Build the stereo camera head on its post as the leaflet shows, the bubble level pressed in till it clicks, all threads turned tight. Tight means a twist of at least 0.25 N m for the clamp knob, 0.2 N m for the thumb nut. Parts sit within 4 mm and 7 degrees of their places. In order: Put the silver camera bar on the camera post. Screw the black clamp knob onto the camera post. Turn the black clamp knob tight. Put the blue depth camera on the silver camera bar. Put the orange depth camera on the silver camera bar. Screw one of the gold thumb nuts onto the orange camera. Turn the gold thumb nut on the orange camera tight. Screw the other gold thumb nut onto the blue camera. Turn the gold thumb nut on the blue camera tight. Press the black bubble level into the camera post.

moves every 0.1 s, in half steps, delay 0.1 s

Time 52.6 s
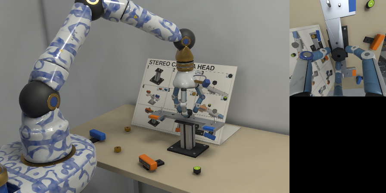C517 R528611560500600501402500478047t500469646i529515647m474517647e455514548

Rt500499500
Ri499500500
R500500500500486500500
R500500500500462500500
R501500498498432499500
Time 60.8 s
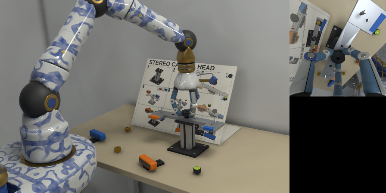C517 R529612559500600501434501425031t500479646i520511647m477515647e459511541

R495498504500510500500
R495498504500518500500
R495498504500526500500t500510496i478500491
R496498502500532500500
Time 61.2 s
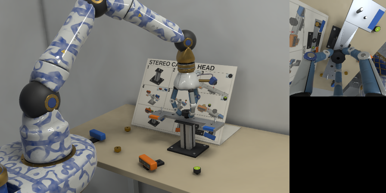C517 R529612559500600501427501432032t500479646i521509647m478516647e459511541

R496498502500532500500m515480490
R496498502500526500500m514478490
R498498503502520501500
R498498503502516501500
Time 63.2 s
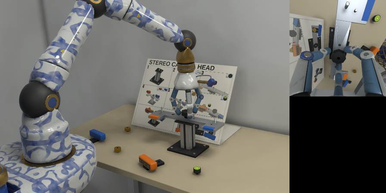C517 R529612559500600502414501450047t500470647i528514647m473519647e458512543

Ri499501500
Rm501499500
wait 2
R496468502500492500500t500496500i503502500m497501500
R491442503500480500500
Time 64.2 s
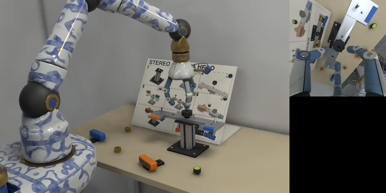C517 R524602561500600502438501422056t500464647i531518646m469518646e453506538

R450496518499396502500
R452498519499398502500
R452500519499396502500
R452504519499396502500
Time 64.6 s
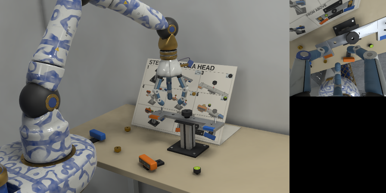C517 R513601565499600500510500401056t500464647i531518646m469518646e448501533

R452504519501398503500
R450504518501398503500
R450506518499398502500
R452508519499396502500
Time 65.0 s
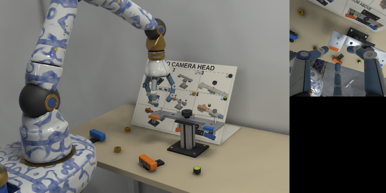C517 R502602568498600499577501436056t500464647i531518646m469518646e445498529

R452510519499396502500
R453508517501398503500
R452508519501398503500
R450512518499398502500
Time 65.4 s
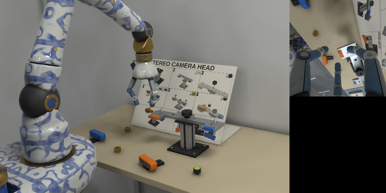C517 R492604572499600498600501508056t500464647i531518646m469518646e443496526

R452512519499398502500
R452512519499396502500
R450512518499396502500
R449514520501396503500
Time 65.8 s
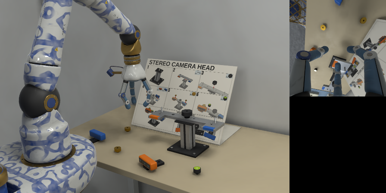C517 R481606576501600497566502575056t500464647i531518646m469518646e441496525

R452514519501398503500
R453516517499398502500
R450516518499398502500
R449518520499396502500
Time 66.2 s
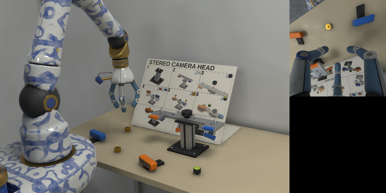C517 R471609580501600498495502600056t500464647i531518646m469518646e440495525

R452520519501396503500
R452520519501398503500
R451522516499398502500
R452524519499396502500
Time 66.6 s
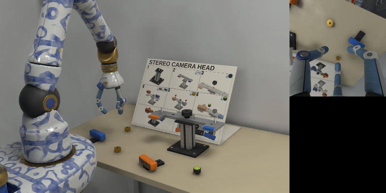C517 R460614583501600499427502568056t500464647i531518646m469518646e441496527

R452526519501396503500
R452528519501398503500
R451534516499398502500
R453540517499402502500
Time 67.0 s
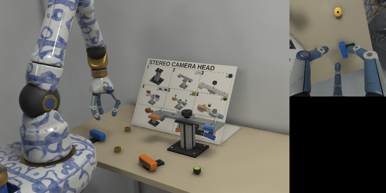C517 R449619587501600500400501497056t500464647i531518646m469518646e444498530

R459546516501412503500
R468550513501430503500
R481546507502458501500
R491536503502482501500
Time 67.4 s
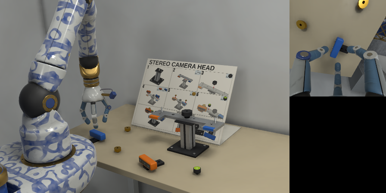C517 R441627590500600499419499442056t500464647i531518646m469518646e449504538

R498520499
hold
R500500500
hold
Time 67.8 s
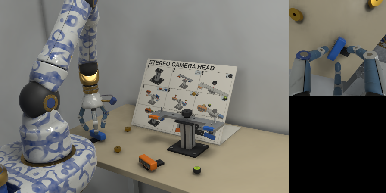C517 R439634591499600500427499431056t500464647i531518646m469518646e450507542

hold
R499502497
R497506493
R499508494
R499510497
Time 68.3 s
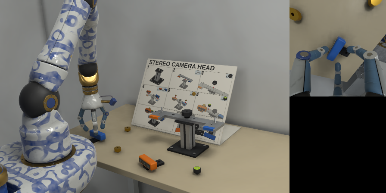C517 R439635590499600500427499431056t500464647i531518646m469518646e450507542

R500510500
R500510500
R500508500
R500508500
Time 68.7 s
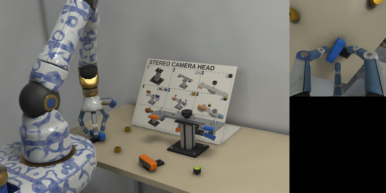C517 R439637590499600500427499431056t500464647i531518646m469518646e451508543

R500510500
R500510500
R500510500
R500510500
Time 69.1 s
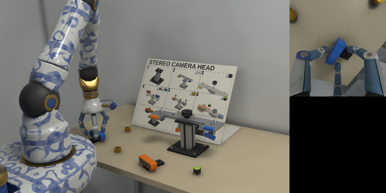C517 R439639590499600500427499431056t500464647i531518646m469518646e451509545

hold
hold
hold
Rt500504500i496498500m504498500
Rt500505500
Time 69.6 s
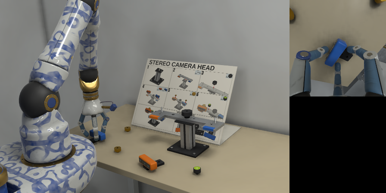C517 R439640590499600500427499431056t500464647i531518646m469518646e451510546

Rt500505500i496498500m504498500
Rt500505500i496498500m504498500
Rt500505500i496498500m504498500
Rt500505500i496498500m504498500
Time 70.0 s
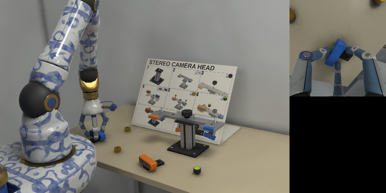C517 R439640590499600500427499431045t500470647i527516646m473516646e451510546

Rt500505500i496498500m504497500
Rt500505500i496498500m504497500
Rt500499500i499499500m504497500
Ri501500500m504497500
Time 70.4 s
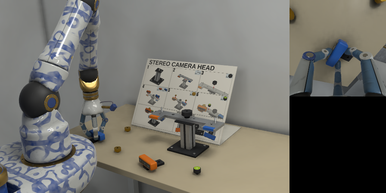C517 R439640590499600500427499431036t500474647i522514647m478514647e451510546

Rm505496500
Rt500507498i496497498m503498498
Rt500510497i492495497m505496497
Rm504497497
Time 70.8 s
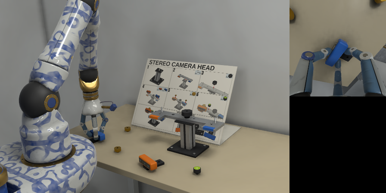C517 R439640590499600500427499431035t500473647i523513646m481512647e451510546

Rm504495498
Rt500507498i497495499m503495498
Ri498495499
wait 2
R501482498m502494498
R504464498498504499500
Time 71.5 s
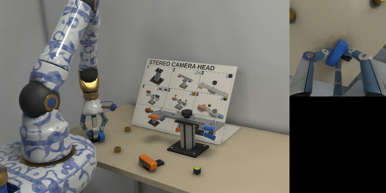C517 R439640590499600500427499431031t500475647i519513646m482513646e451510546

R515444491500514500500
R530430483500526500500i499494498
R554424468500548500500
R575424458499566502500
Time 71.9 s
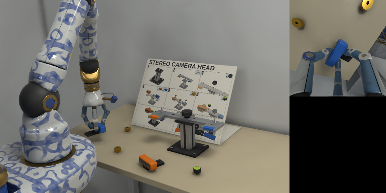C517 R442629588500600500421500439031t500474647i519512646m481512646e449503537

R591432451499578502500
R599438447499586502500i495497498m504496498
R602446445500590500500
R606452442498592499500
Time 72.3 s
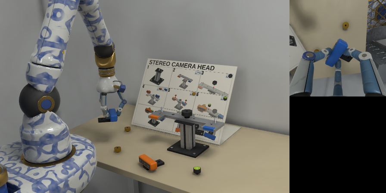C517 R460615579499600500401499490031t500474647i519512645m482512646e445496521

R607456441497594501500
R609460442497594501500i497495499m504496498
R610464440498596499500
R610468440498596499500
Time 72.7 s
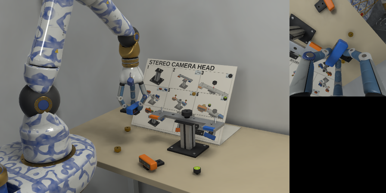C517 R484605567498600500417499556030t500474647i518513645m482512646e445494515

R610470440497596498500
R610474440497596498500
R610478440498596499500
R610484440498596499500
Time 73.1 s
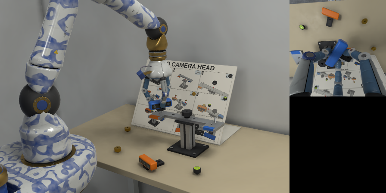C517 R508599555499600500475500597030t500474647i518512646m482512646e451496513

R611490438498598496500
R608496439498596496500
R597506446498586496500
R580518457498570496500
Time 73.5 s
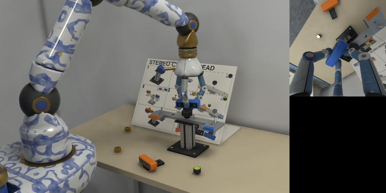C517 R529596544499600500537501593030t500474647i518512646m482512646e463502514

R550528475499544497500
R522532488499518497500
R507522497498504499500
hold
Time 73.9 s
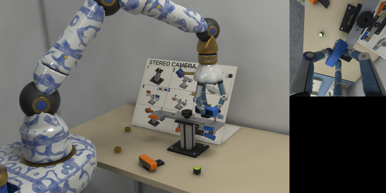C517 R544601536499600499574501568030t500474647i518512646m482512646e471508516

R499500502
R497498501501500498500
hold
hold
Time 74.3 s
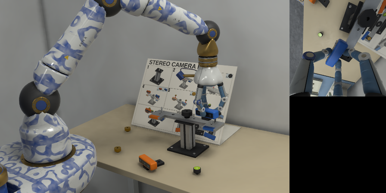C517 R544603536499600499574502567030t500474647i518512646m482512646e472509516

hold
R502504501501498503500
R503508502500498504500
R503510502500498504500
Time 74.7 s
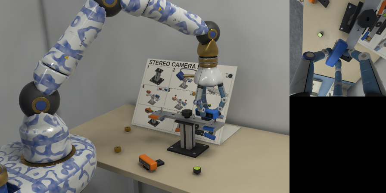C517 R544603536498600499574502568030t500474647i518512646m482512646e472509516

R501508503
R499506502
R500504500
R500506500
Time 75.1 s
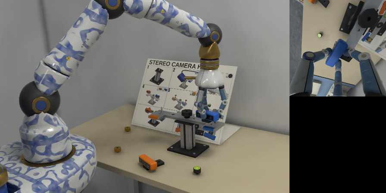C517 R544605536497600499573503568030t500474647i518512646m482512646e474510517

R500508500
R500508500
R500508500
R500510500i498497499m501497499
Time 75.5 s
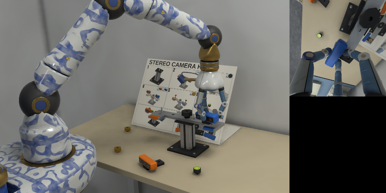C517 R544606536497600499573503568029t500474647i517511645m484512645e474511517

R502510501m502497499
R500498500
R501494503
hold
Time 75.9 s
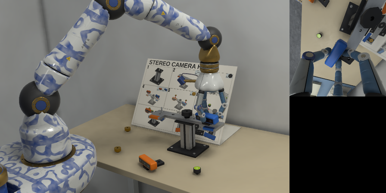C517 R544607536497600499573503568028t500474647i516512645m484512645e474511517

hold
hold
hold
R500494500
R500492500
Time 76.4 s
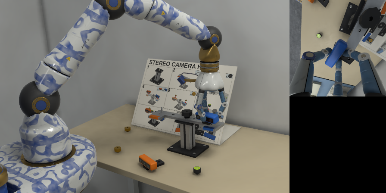C517 R544607536497600499573503568028t500474647i516512645m484512645e474511517

R500494500
hold
hold
R500496500494500506500
R502494501488502511500
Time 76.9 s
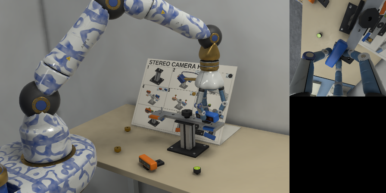C517 R544606536497600499573503568028t500474647i516512645m485512645e474511517

R503494502486502515500
R502494501487502513500
R500496500490500508500
R500498500496500502500
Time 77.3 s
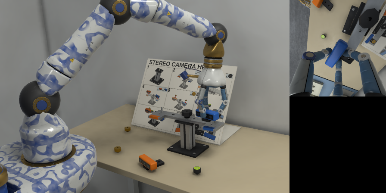C517 R544605536488599490573516566028t500474647i516512645m485513645e478516520

hold
hold
R500500500
R500504500
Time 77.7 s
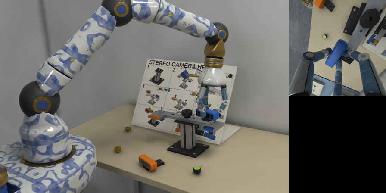C517 R544605536487598488573518566028t500474647i516512645m485513645e479516521

R500506500501500498500
R500504500
R498504499
R498504499
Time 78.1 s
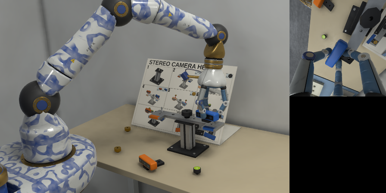C517 R544606536487599489573517566028t500474647i516512645m485513645e478516521

R500506500
R500506500
R500508500
R500508500
